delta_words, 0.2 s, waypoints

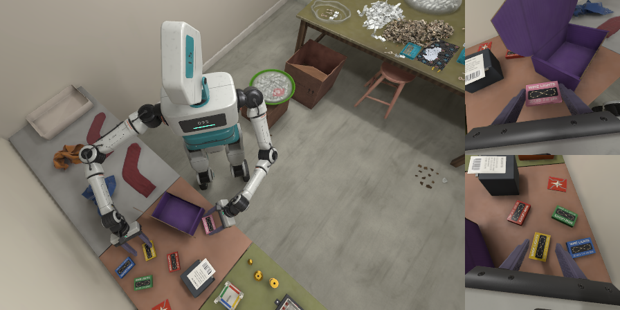R -536 1204 70, 23 88 -41, -88 0 -48, 70. L -210 1227 189, -68 70 -24, -33 1 94, 86. Base. Camera 1280, -6 90 43, 100 7 0

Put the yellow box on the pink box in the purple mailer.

R right 1 down 10 near 1 cw 1 L right 2 up 7 tipaway 1 ccw 3 close 4 B500500500
